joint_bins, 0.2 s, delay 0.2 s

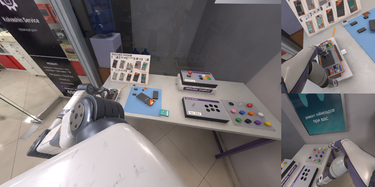R joints 79 54 -66 139 -147 88 -43, 528 -133 417, 58 58 -57, 73 -68 7, 96, tips 15 -12 123, 21 106 124, 4 106 125, -13 107 122, -28 104 102. L joints -49 22 68 102 63 -59 3, 139 665 70, 15 -16 -98, -62 -78 4, 76, tips 15 -1 125, 24 -90 125, 6 -93 125, -10 -40 66, -21 -39 60. Torso joints 812. Base. Head 57 46. Camera 93 68 672, 37 58 -72, 84 -54 0

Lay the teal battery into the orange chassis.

128 128 128 128 128 128 128 255 128 128 128 128 128 128 128 128 128 128 128 128 128 128 128 139 125 106 154 91 116 156 166 128 122 128 128 132 128 128 130 128 128 128 127 128 128 127 128 128 128 128 128 128
